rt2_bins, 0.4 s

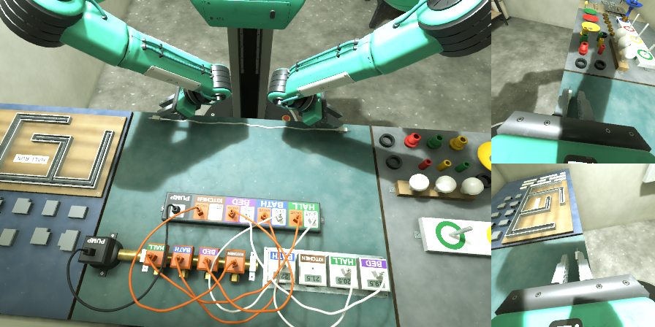R 364 -230 72, 1 -82 -57, -100 0 -1, 19. L 368 279 71, 0 82 -58, 100 -1 0, 19. Base. Camera 858 50 747, -44 -3 -90, -7 100 0

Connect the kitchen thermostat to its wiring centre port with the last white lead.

0 123 126 109 127 128 128 211 124 130 111 128 129 127 211 128 128 128
